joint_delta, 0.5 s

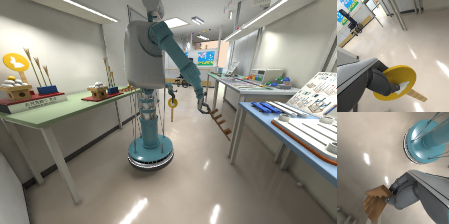R joints 32 40 -67 90 23 -61 -99, 447 -282 669, 76 -30 -57, -51 26 -82, 7, tips 16 35 124, 21 57 125, 5 57 125. L joints 3 12 -6 76 -12 -57 65, 379 334 584, -11 -16 -98, -62 -76 19, 3, tips 15 -37 124, 20 -55 126, 4 -56 125. Torso joints 312. Base. Camera -179 -1048 1036, 31 88 -37, 94 -34 -1

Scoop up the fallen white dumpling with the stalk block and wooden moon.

R506519498543476488526493t503533484i498481491m500490496 L492506503543503490502497t501479492i500515493m500506498 T449 B500500500
